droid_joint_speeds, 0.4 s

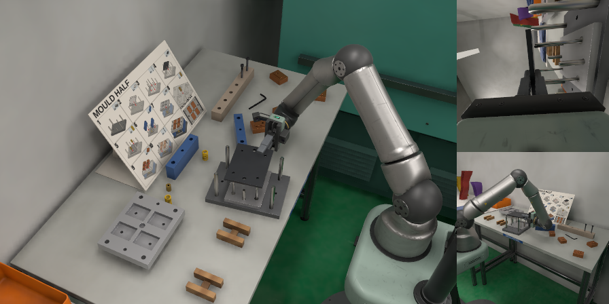R joints 35 49 4 102 61 101 -64, 486 -57 981, 5 100 -1, 0 -1 -100, 8. Torso joints 510. Base. Camera 146 870 1991, 30 -63 -72, -90 -43 0

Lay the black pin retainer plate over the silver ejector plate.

[0.01, 0.04, 0.00, 0.00, 0.00, -0.02, -0.03, 1.00, 0.000, 0.000, 0.000, 0.000]
